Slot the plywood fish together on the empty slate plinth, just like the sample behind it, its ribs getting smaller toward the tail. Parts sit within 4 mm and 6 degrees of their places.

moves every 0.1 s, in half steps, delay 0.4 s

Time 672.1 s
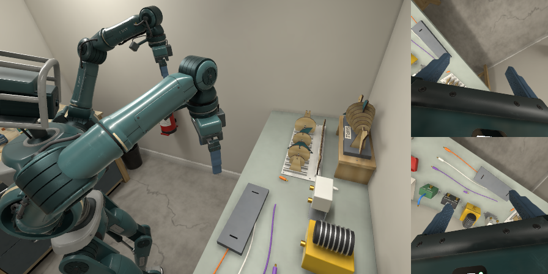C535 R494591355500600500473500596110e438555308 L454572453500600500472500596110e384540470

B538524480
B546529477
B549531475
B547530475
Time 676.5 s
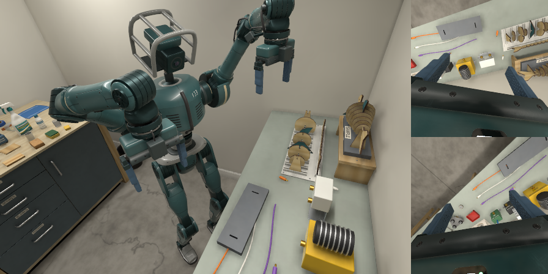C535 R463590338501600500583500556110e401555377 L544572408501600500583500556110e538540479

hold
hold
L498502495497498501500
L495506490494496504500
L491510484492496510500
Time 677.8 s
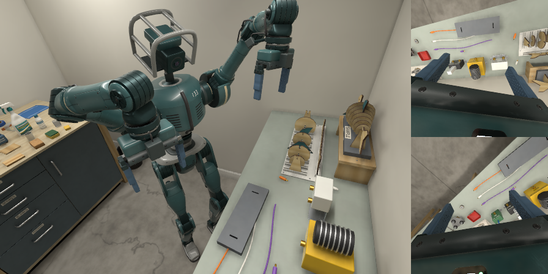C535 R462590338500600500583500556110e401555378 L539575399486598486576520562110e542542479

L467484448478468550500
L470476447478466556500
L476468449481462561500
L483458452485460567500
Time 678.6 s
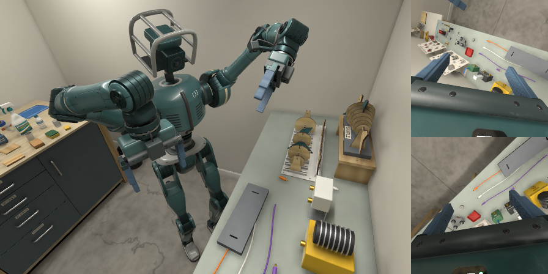C535 R462590338500600500583500556110e401555378 L526570378446563444512571569110e555551482

L562444475498454595500
L581450482501454598500
L596462492503456601500
L608478500502456603500
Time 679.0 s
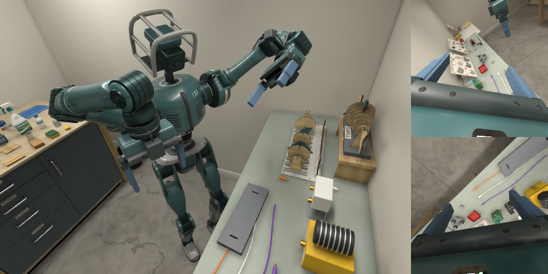C535 R462590338501600500583500556110e401555378 L529558369442525422448563558110e562558486

L622498509503456607500
L631518521504456608500
L633538532505456606500e522546535
L629556543503454605500e516540538
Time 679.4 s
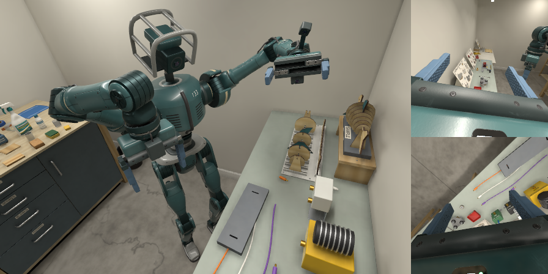C535 R462590338501600500583500556110e401555378 L547548366467491406406505533110e568565491

L621576555502452603500
L612594567503450601500
L600608578504450597500
L583616589503448592500
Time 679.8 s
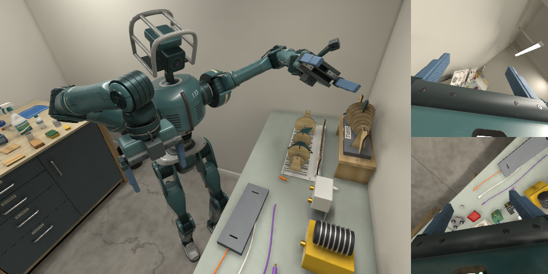C535 R463590338500600500583500556110e401555378 L574554371510485402426433502110e574576498

L576630609503442594500
L580642639498434601500
L586640660493432597500
L581626666492436582500
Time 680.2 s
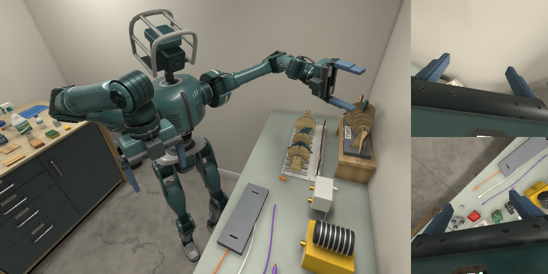C535 R463590338500600500583500556110e401555378 L597574387548511413494401484110e577585507

L567610666492440569500
L547596661494444559500
L531586659496446554500
L516578654495448551500
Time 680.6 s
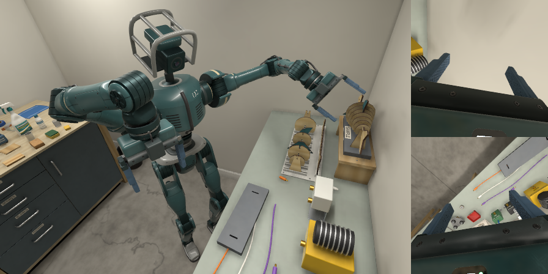C535 R462590338501600500583500556110e401555378 L614603417562550440564423502110e576594521

Re501500498 L503568647496448547500e455518567
L492554637498452542500e457508563
L483544626498454535500e454502558
L479534614498458531500e457500550
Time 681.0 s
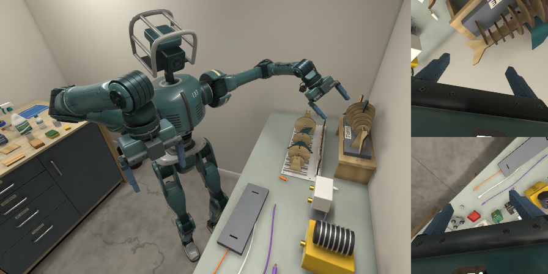C535 R462590338501600500583500556110e401555378 L623623451555574461583457536110e570603539

L475528601498462529500e456498546
L473522594500466525500e461496537
L473514582499470521500e463496534
L474510569500474519500e467496529
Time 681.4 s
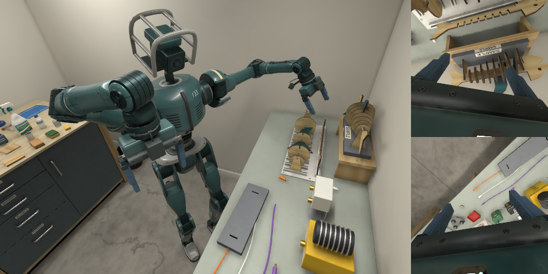C535 R462590338501600500583500556110e401555378 L621635479542588476574482565110e559606553

L476506557498476516500e473494522
L479504548500480513500e476494519
L483502536501486509500e479490512
L486502527502490507500
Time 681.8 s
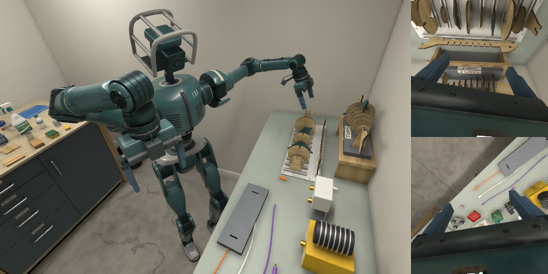C535 R462590338500600500583500556110e401555378 L615639498531594484558495581110e550605561

L492500516501494504500
L497500508
hold
hold
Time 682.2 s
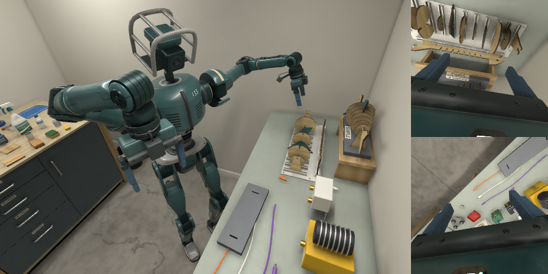C535 R462590338501600500583500556110e401554377 L611639508524596488547499588110e545604565

R485506495500502500500 L500484500
R464514487500504500500 L505470504500500500460
R435526479500512500500 L522466523500498500460
R418532475500518500500 L542476544500500500460
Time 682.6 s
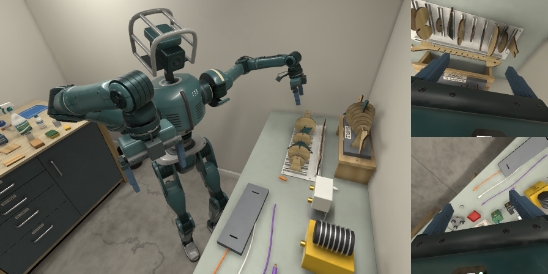C535 R462590338500600500583500556110e401554377 L610640509523597488545500589110e543604566

R427528479500516500500 L557502560500500500460
R452520487500508500500e461528497 L563524567500500500460
R479510495e482520496 L570534571500500500460
L571538574503500499460
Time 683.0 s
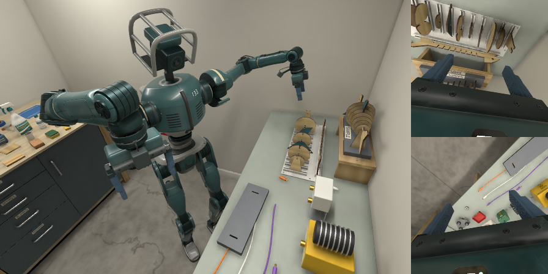C535 R455593336500600500585500552110e394556377 L612635511523597488545500589097e545603565

L565564568503500499464
L553594555
R500500500 L532606535
L516598516
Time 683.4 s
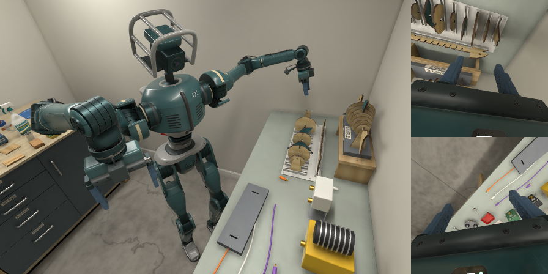C535 R444598333501600500589500546110e385562376 L627639527522597488545501589056e547604564

R498500499500502500500 L504572506
L501546503
R500500500 L500522500
L500508500
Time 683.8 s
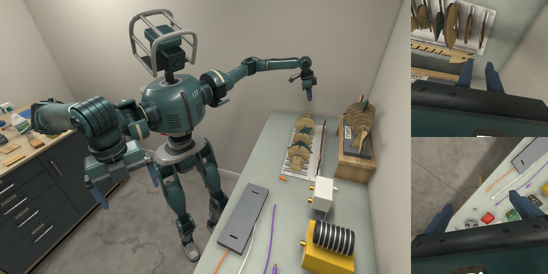C535 R444598333500600500589500546110e385562376 L637658536522597488545500589025e551604561

hold
hold
L499508497
L499520496
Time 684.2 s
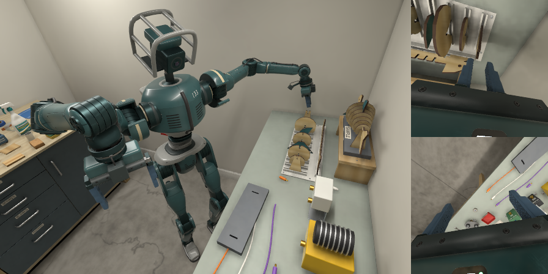C535 R444598333500600500589500545110e385562376 L637666537523597488545500589025e551605561

L500534494
L500542494
L499546497
L498546499499500502491
L498538499
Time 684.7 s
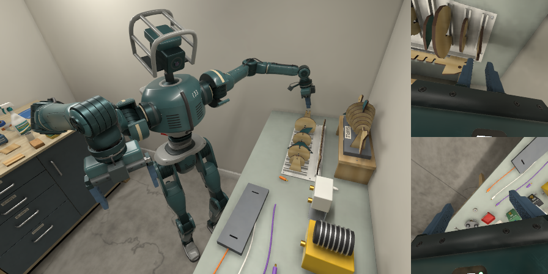C535 R444598333500600500589500545110e385562376 L637668536523597488545500589025e551605560

L500524500
L500510500
hold
hold
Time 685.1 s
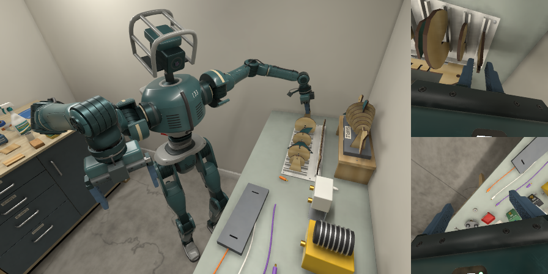C535 R444598333500600500589500545110e385562376 L637678536522597488545500589019e553606559

L500500500500500500484
hold
L500502500
hold
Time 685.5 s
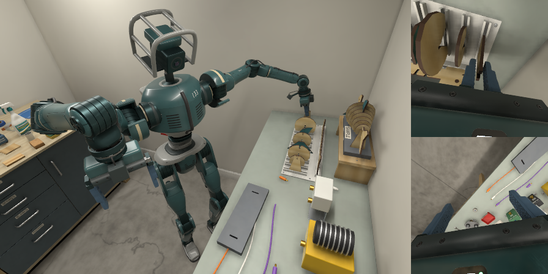C535 R444598333500600500589500545110e385562376 L637681535522597488545501589016e554606558

hold
hold
hold
hold
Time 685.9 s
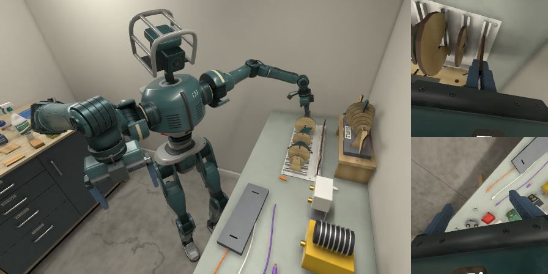C535 R444598333500600500589500545110e385562376 L637681535522597488545501589005e554606558

L500486500
L501466498e489504507
L498434495
L493404489
L485388476
L476386453
L461400429
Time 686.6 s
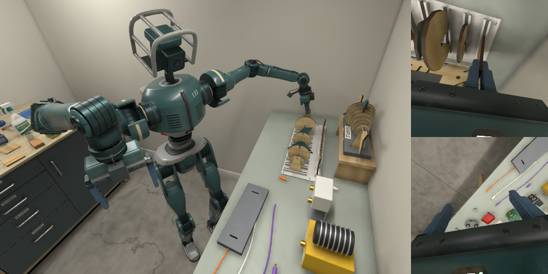C535 R444598333500600500589500545110e385562376 L637678535522597488545501589005e553606559

L449420410e497502503
L440450394
L436474386497502501500
L430490380
